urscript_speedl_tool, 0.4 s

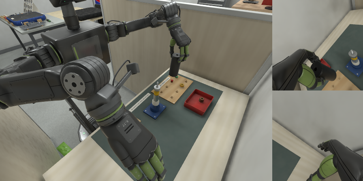R -1 335 131, 0 100 0, 77 0 -64, 96, tips 15 -12 123, 21 106 124, 4 106 125, -13 107 122, -28 104 102. L 197 347 614, 2 100 -2, -51 3 86, 42, tips 15 -17 124, 24 -74 125, 6 -75 125, -10 -42 56, -22 -42 51. Base. Camera 645, -2 68 73, 100 3 0

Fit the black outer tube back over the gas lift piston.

speedl(in_tool([-0.001, 0.000, 0.000, 0.00, 0.00, 0.00]), a=5) # right
rq_move(0) # right
set_thumb([0.000, 0.000, 0.000]) # right
set_index([0.000, 0.000, 0.000]) # right
set_middle([0.000, 0.000, 0.000]) # right
set_ring([0.000, 0.000, 0.000]) # right
set_little([0.000, 0.000, 0.000]) # right
speedl(in_tool([0.186, -0.048, -0.104, 0.00, 0.00, 0.00]), a=5) # left
rq_move(181) # left
set_thumb([0.000, 0.000, 0.000]) # left
set_index([0.000, 0.000, 0.000]) # left
set_middle([0.000, 0.000, 0.000]) # left
set_ring([0.000, 0.000, 0.000]) # left
set_little([0.000, 0.000, 0.000]) # left
set_base([0.000, 0.000, 0.000])
